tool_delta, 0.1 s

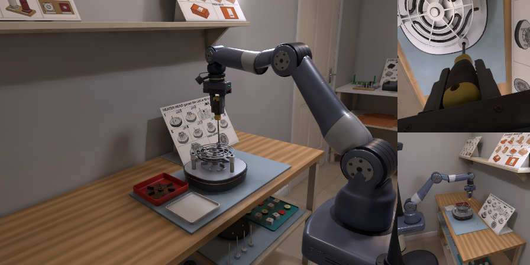R 64 287 1154, 0 100 1, -77 -1 64, 33. Base. Camera 571, -2 31 95, 100 5 0

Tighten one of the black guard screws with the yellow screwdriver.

R500501504501501546468 B500500500
